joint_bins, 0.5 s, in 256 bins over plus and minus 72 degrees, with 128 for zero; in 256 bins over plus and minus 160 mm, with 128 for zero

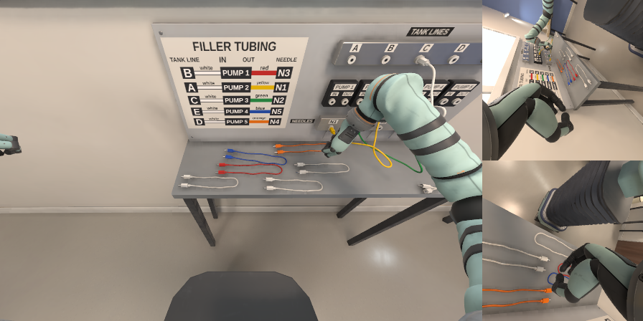R joints 49 59 -18 103 129 -125 -68, 502 -276 1019, 63 1 -78, -67 52 -53, 0, tips 14 30 90, 16 48 91, 5 37 63. L joints 91 135 -79 116 164 -72 -69, 343 441 1156, 45 12 -88, -26 97 0, 0, tips 15 -30 90, 16 -48 92, 6 -37 62. Torso joints 255. Base. Head 0 43. Camera 132 0 1379, 65 0 -76, 0 -100 0

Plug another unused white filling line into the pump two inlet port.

135 109 109 118 155 118 113 0 128 128 128 128 128 128 128 128 128 128 128 128 128 128 128 128 0 128 128 128 128 128 128 128 128 128 128 128 128 128 128 128
